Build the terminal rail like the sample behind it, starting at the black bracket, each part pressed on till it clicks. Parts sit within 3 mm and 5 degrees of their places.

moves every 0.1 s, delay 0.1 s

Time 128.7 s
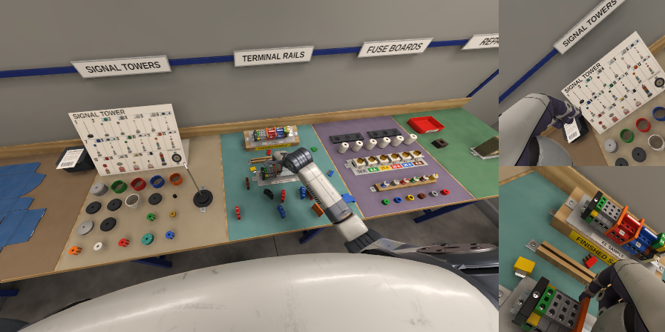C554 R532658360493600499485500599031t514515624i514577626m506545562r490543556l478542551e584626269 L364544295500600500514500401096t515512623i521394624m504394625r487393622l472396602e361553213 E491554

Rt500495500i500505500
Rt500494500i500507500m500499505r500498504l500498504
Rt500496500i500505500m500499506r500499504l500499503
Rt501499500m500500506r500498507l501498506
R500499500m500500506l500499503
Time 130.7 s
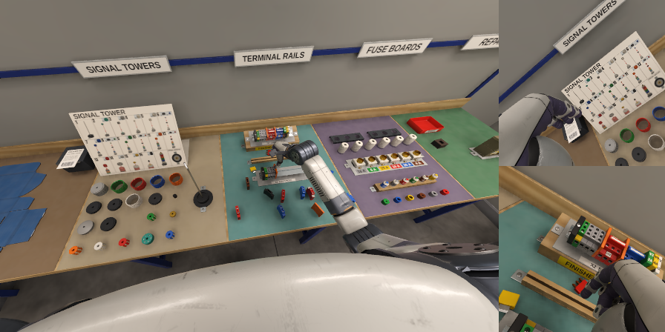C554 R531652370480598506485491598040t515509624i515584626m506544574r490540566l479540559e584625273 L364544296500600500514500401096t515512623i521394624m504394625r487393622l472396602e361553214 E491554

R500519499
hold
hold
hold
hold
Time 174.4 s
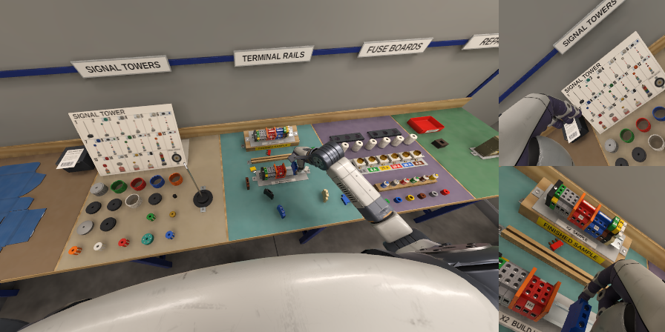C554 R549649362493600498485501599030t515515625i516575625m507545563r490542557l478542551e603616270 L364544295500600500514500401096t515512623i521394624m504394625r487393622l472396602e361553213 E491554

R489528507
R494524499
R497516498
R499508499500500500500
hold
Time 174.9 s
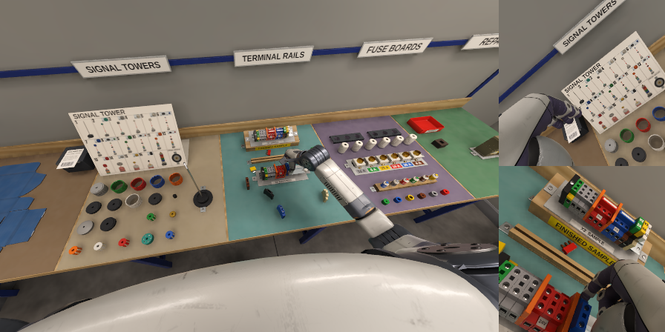C554 R546658362493600499484500599030t515515625i516575625m507545563r490542556l478542551e598619269 L364544295500600500514500401096t515512623i521394624m504394625r487393622l472396602e361553213 E491554

hold
hold
hold
R498506500
R497511501500500499500
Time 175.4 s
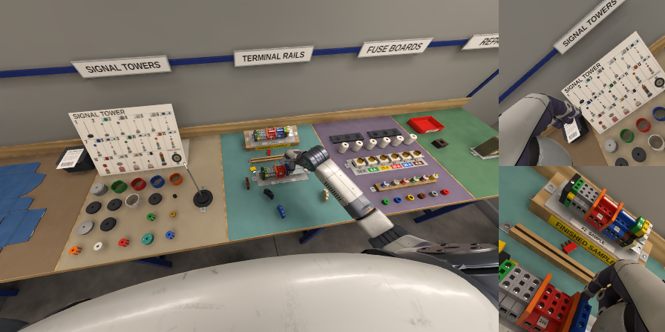C554 R546659363493600499485500599030t515515625i516575625m507545563r490542556l478542551e598619270 L364544295500600500514500401096t515512623i521394624m504394625r487393622l472396602e361553214 E491554

R497509500
hold
hold
hold
R500500500t500506499i500494499
Rt499500500i500499500
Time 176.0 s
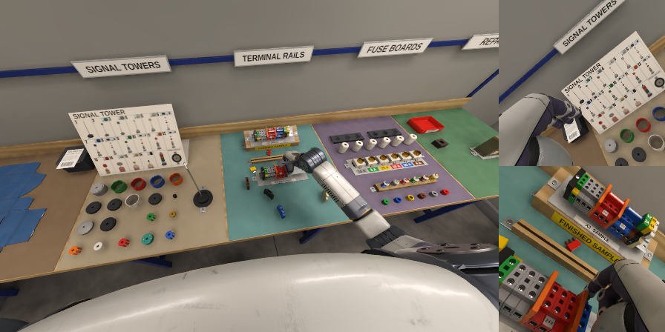C554 R545661362494600499485500599032t515514625i515576625m507545563r490542556l478542551e597620269 L364544295500600500514500401096t515512623i521394624m504394625r487393622l472396602e361553213 E491554

Rt500498500i500502500
Rt500496500i500504500
Rt500494500i500508500m500499503r500499502l500499501
Rt500496500m500499507l501497503
Ri500504500m500498507r500499506l500498503
Rm500500506r500499504l501499505
R500496500t500501500m500500505l501499504
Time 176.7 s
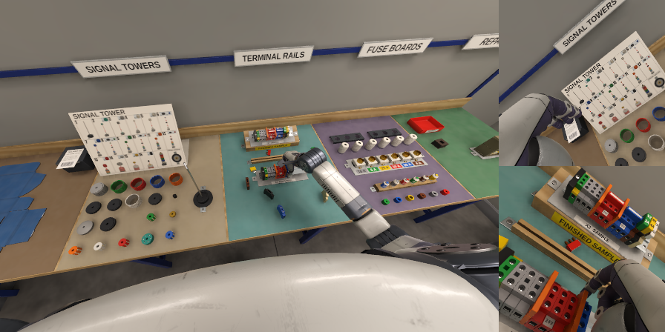C554 R545661362494600499485500599040t515509625i515584625m507543570r490540561l478540555e597620269 L364544295500600500514500401096t515512623i521394624m504394625r487393622l472396602e361553213 E491554

R500487500r500500502l501499504
R500475502500500501500r500500502
R500463506501500503500r500500502
R500467513503500506500m500500501r500500502
R500483521504500509500r500500502l500500501
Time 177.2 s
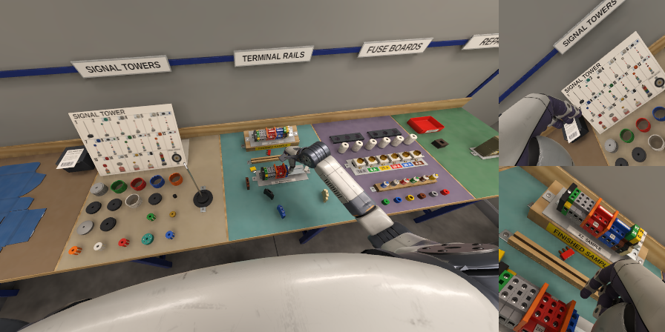C554 R545648365490599501485497599039t515510625i515584625m507543574r490540564l479539559e599617273 L364544295500600500514500401096t515512623i521394624m504394625r487393622l472396602e361553214 E491554

R500501520504500509500
R500513513503500506500
R500517505501500503500
R500513501
R500510500
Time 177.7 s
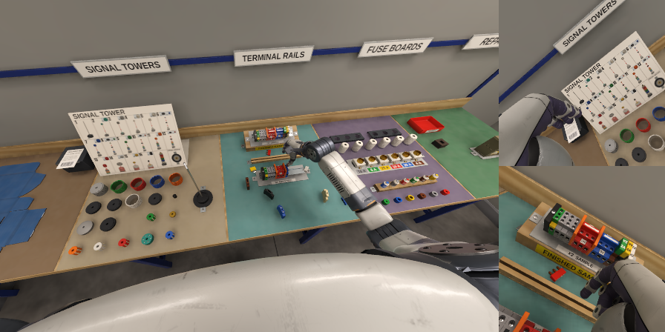C554 R545652371480598505485492599039t515510625i515584625m506543574r490540566l478539560e597618273 L364544295500600500514500401096t515512623i521394624m504394625r487393622l472396602e361553213 E491554

R499509500501500500500
R500509500
R500513499
R500517499
R499519499t502500500
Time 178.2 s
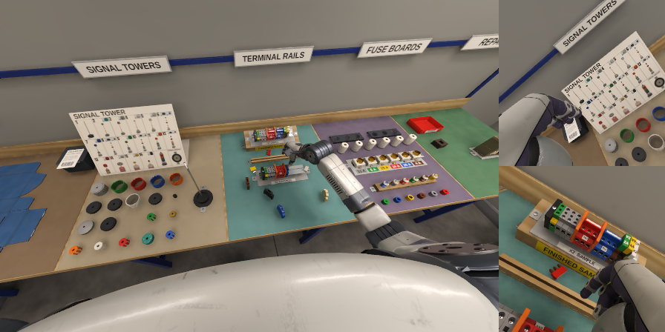C554 R545654373480598506485491598040t514509624i515584625m506543574r490540566l478539560e597619274 L364544296500600500514500401096t515512623i521394624m504394625r487393622l472396602e361553214 E491554

R499520499t501501500
hold
hold
Rt500502501
hold
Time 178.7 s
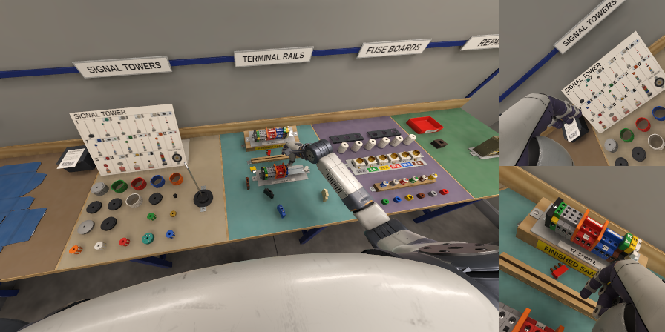C554 R545654373480598504485492599040t515508623i515584625m506543574r490540566l478539560e597619275 L364544296500600500514500401096t515512623i521394624m504394625r487393622l472396602e361553215 E491554

R499514498
R499505498t500502502
R502497497502503499500
R507490495502508495500
R516486487501516489500
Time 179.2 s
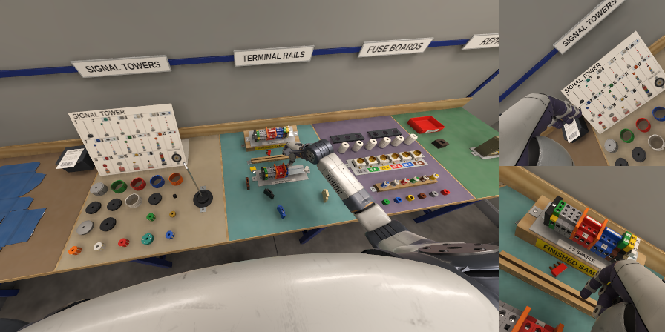C554 R547652369486599506492493599038t515511625i515584625m506543574r490540566l478539560e596619271 L364544295500600500514500401096t515512623i521394624m504394625r487393622l472396602e361553213 E491554

R528486479499524483500t500499499
R539490474497529480500
R546494472495531479500
R549498472492532479500e498501500
R551500471490532480500
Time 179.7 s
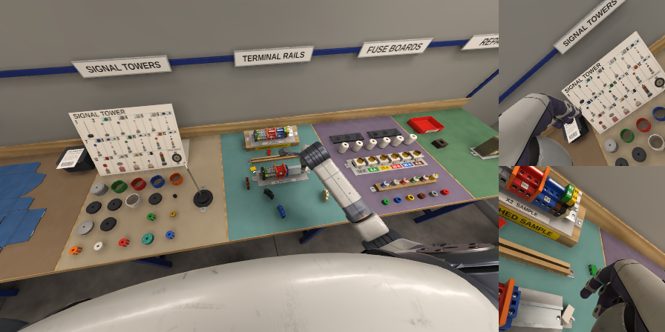C554 R567648357519598497537495593039t515510624i515584625m506543574r490540566l478539560e594622268 L364544295500600500514500401096t515512623i521394624m504394625r487393622l472396602e361553214 E491554

R553501470487531481500
R553503470485531482500
R553503474484530484500e482507505
R553505476483530486500e452520500
R549511474481529489500e439521504
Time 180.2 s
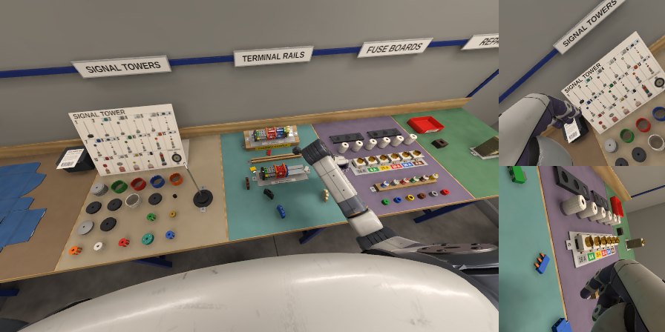C554 R596649341534584458580498560039t515510624i515584625m506543574r490540566l478539560e585625270 L364544295500600500514500401096t515512623i521394624m504394625r487393622l472396602e361553214 E491554

R545515474479529491500e447510515
R536516480482525493500e466500523
R524519487486518495500e481496521
R513517493491510497500e493496514
R505509498
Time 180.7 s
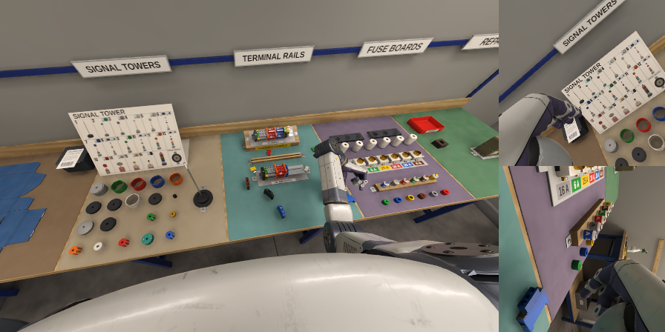C554 R612657330519565426597501525039t515510624i515584625m506543574r490540566l478539560e569627278 L364544295500600500514500401096t515512623i521394624m504394625r487393622l472396602e361553213 E491554

hold
hold
hold
R500515500
R500528500500499500500
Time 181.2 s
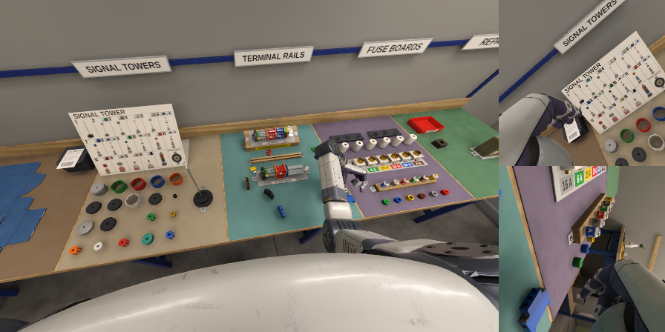C554 R612661331519564426597500525039t515510624i515584625m506543574r490540566l478539560e569627278 L364544295500600500514500401096t515512623i521394624m504394625r487393622l472396602e361553214 E491554

R500529500
R500522500
R500517500
R499513500
R500507500
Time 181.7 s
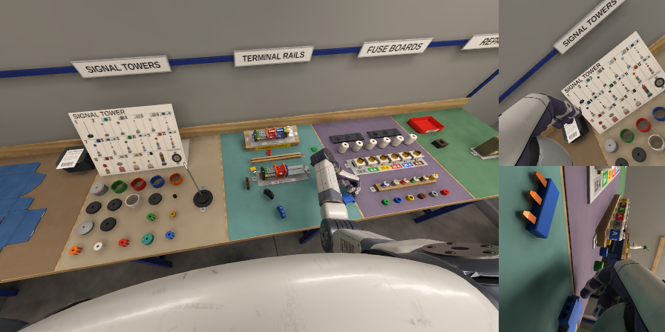C554 R612671331520564426597500526039t515509624i515584625m506543574r490540566l478539560e567627279 L364544295500600500514500401096t515512623i521394624m504394625r487393622l472396602e361553214 E491554

hold
hold
R500501500t500505500i500495500
hold
Ri500495500
Rt501504500i500495500
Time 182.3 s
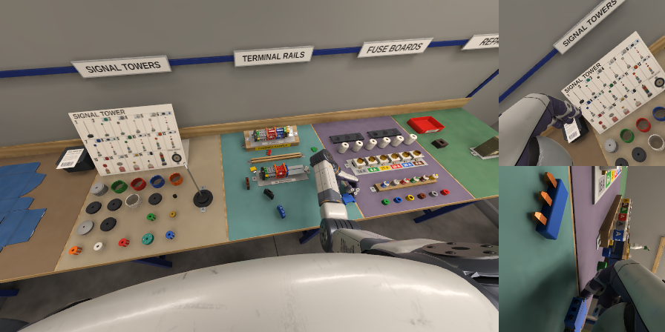C554 R612672331520564426597500526034t514513624i515581625m506543574r490540566l478539560e567627279 L364544295500600500514500401096t515512623i521394624m504394625r487393622l472396602e361553214 E491554

Ri500495500
Rt501504500i500495500
Rt502500500i501499500
Rt502505500i501495500m500500499l501500499
Rt502509499i501491499m500500497r500500497l501500497
Rt502512498i501489498
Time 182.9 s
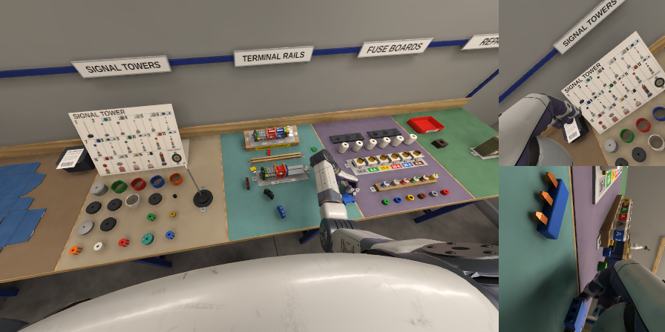C554 R612672331520564426597500526030t514514624i515576626m507543573r490540565l479539559e567627279 L364544295500600500514500401096t515512623i521394624m504394625r487393622l472396602e361553214 E491554

Rm500500497r500500497l501500497
Rt502513498i501488498m500500497r500500497l501501497
R501496500m500500497
R500487500t502513499m500500497r500500497l500500498
R496477502504496502500t501513499m500500497r500501497l500500498
R488468505511488504500
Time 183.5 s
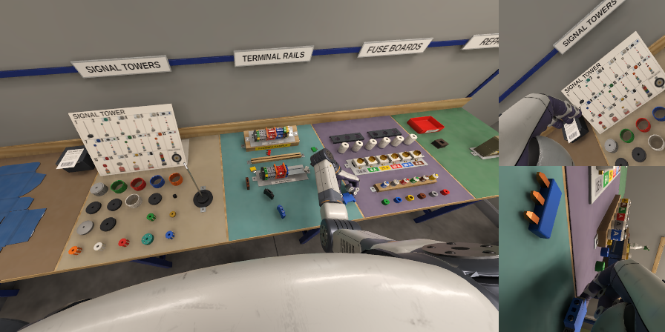C554 R612668331520565426596500526029t515515624i515575625m507543568r490540560l479540554e567627277 L364544295500600500514500401096t515512623i521394624m504394625r487393622l472396602e361553213 E491554

R479464507518482507500m500500497r500501498l500501498
R471468510522478510500
R466474513522476513500
R465479516521476515500t500512498m500501498r500501499l500501499e497506472
R465483518520476517500e513503475
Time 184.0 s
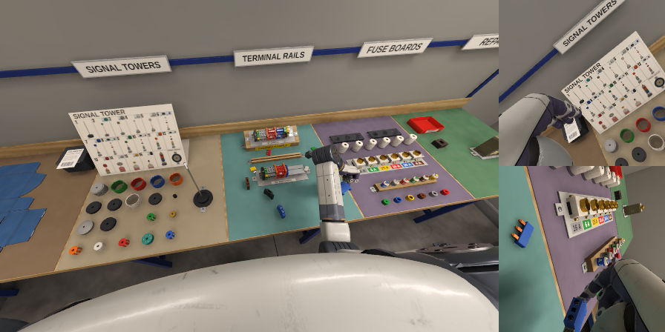C554 R597652339526591467578501563029t515516624i515576625m507544564r490541557l478541552e564633260 L364544295500600500514500401096t515512623i521394624m504394625r487393622l472396602e361553214 E491554

R465486519519476519500e530499478
R465489519517476521500r499501499e537495483
R465491519514476522500e526496487
R464493520512476524500e513498493
R464495521511476525500
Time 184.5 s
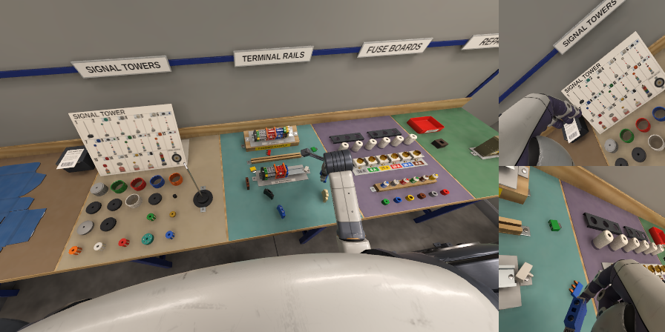C554 R576647350495600501542501591030t514516624i515576625m507544563r490542556l478541551e576632252 L364544295500600500514500401096t515512623i521394624m504394625r487393622l472396602e361553214 E491554

R466498522509476526500
R468501522506476527500
R471503521503476527500
R474506521501476527500
R478514517500480523500
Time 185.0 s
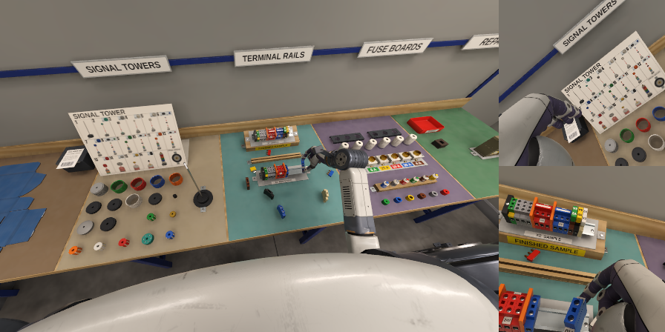C554 R557647361449586497497501600030t514516624i515576625m507545563r490542556l478541551e581629260 L364544295500600500514500401096t515512623i521394624m504394625r487393622l472396602e361553214 E491554

R483525511500487516500
R488530504499494509500
R493526500
R497517499
R499507500
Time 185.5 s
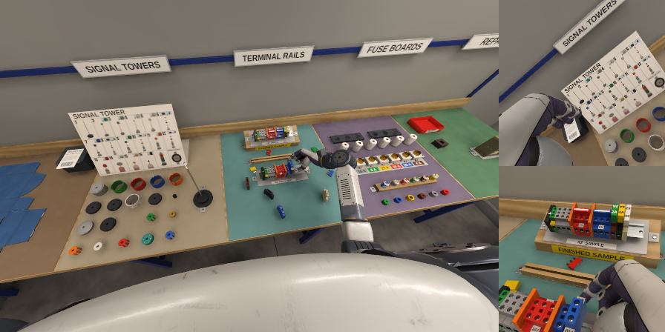C554 R551658363437577490484501599030t514516624i515576625m507545563r490542556l478541551e579629263 L364544295500600500514500401096t515512623i521394624m504394625r487393622l472396602e361553213 E491554

hold
hold
R500500500
R499503499
R497509499500499500500
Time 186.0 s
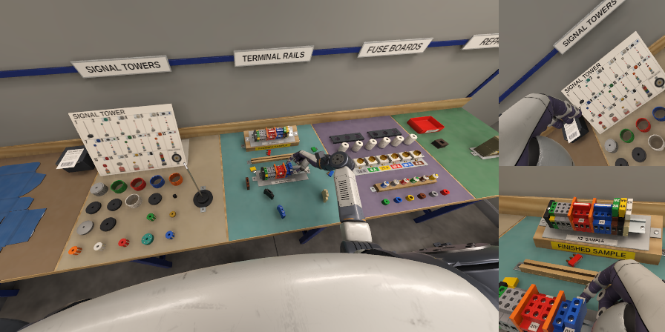C554 R550660363437577490485501599030t514516624i515576625m507545563r490542556l478541551e578629263 L364544295500600500514500401096t515512623i521394624m504394625r487393622l472396602e361553214 E491554

R496511499
hold
hold
hold
Rt500509499i502490499r500501500
Rt500503500i501497500r500501500
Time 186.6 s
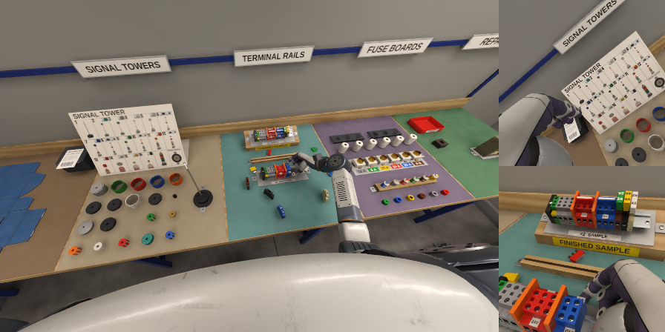C554 R549662363437577489484501599029t514516624i515576625m507545563r490542556l478541551e578630263 L364544295500600500514500401096t515512623i521394624m504394625r487393622l472396602e361553213 E491554

R500500500t500499500i500501500r500499500
Rt500497500i499503500r500499500
Rt500495500i499505500
Rt501494500i500507500m500499505r500500503l500499501
Rt501496500i500505500m500500506r500499504l501498505
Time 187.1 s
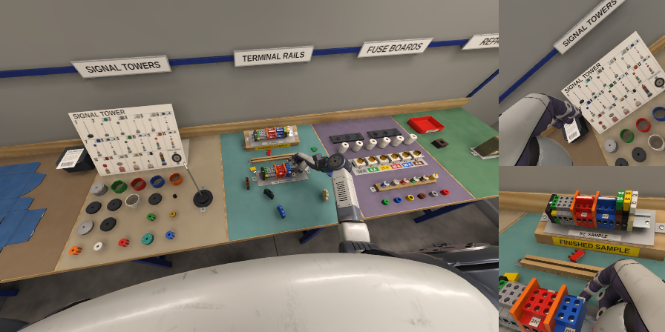C554 R549662363437577489484501599036t513512624i514581626m507544563r490542556l478541551e578629263 L364544295500600500514500401096t515512623i521394624m504394625r487393622l472396602e361553214 E491554

Rt501499500m500500507r500499507l500499504
R500498500m500500506l500499503
R500491500501500499500m500499505r500499504l500500502
R499482502501500497500r500500502
R496476507504500488500r500500502l501500502e500499505
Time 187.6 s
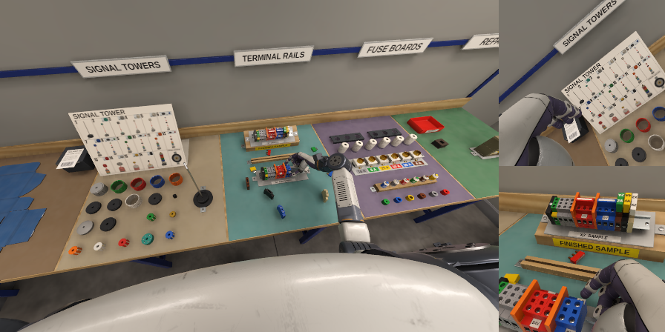C554 R549658363439578490484500599039t515510624i515584626m507543574r490540564l478540557e578629263 L364544295500600500514500401096t515512623i521394624m504394625r487393622l472396602e361553213 E491554

R493476514508501478500e497499508
R491483517510501473500l501500502e495499509
R491492516509502474500
R493500512507502481500
R497507506504501489500
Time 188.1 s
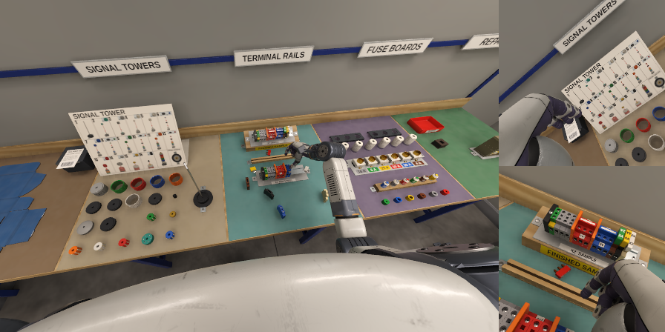C554 R547652371473596503485493599039t515510624i515584626m507543574r490540566l479539559e576629267 L364544295500600500514500401096t515512623i521394624m504394625r487393622l472396602e361553213 E491554

R500509502502500495500
R500509501
R500511499
R500515499
R499518499
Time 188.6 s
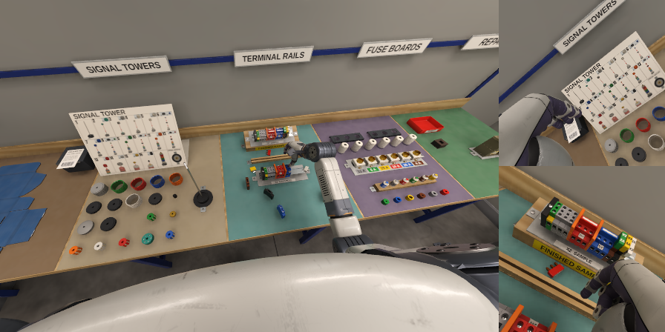C554 R547654373480598506485491598039t515510624i515584626m507543574r490540566l479539559e575629268 L364544296500600500514500401096t515512623i521394624m504394625r487393622l472396602e361553214 E491554

R499520500t500500501
hold
R500520499t499501501
hold
hold
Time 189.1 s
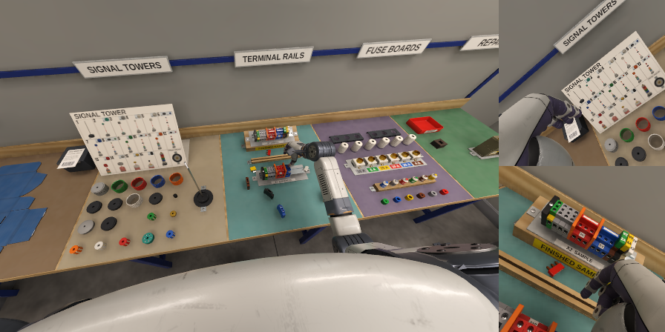C554 R547654373480598505485492598040t516509624i515584626m507543574r490540566l479539559e575629270 L364544296500600500514500401096t515512623i521394624m504394625r487393622l472396602e361553215 E491554

R499510498
R499501497
R498493492502499501500
R497487482501498501500t499499501
R493485463500496501500t500499500
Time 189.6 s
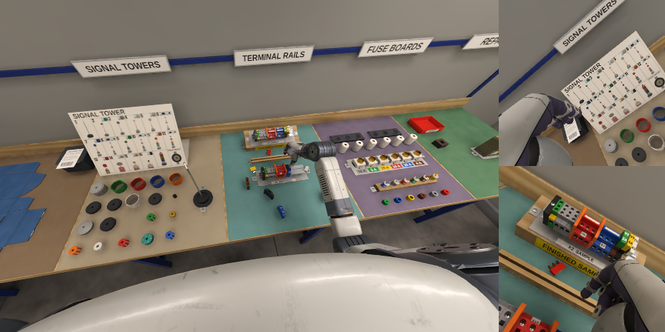C554 R546652369480598504483493598039t515510625i515584626m507543574r490540566l479539559e576629265 L364544295500600500514500401096t515512623i521394624m504394625r487393622l472396602e361553213 E491554

R490489447499494500500
R488495439498493500500
R488499439497493500500
R488503439497493500500e505499450
R488505438496493500500
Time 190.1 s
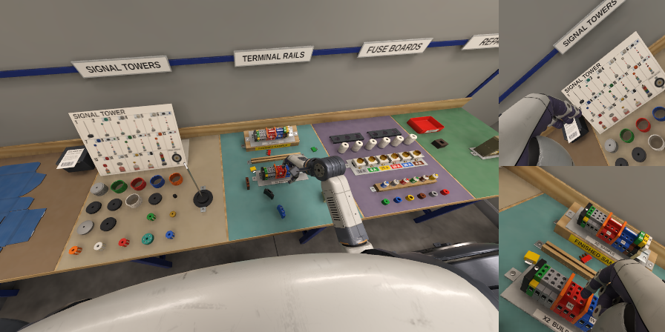C554 R541648341480598499473495596040t515509625i515584626m507543574r490540566l479539559e580631242 L364544295500600500514500401096t515512623i521394624m504394625r487393622l472396602e361553214 E491554

R488508439496493500500
R489511447497494500500
R493516463498495500500
R496518480
R499513492
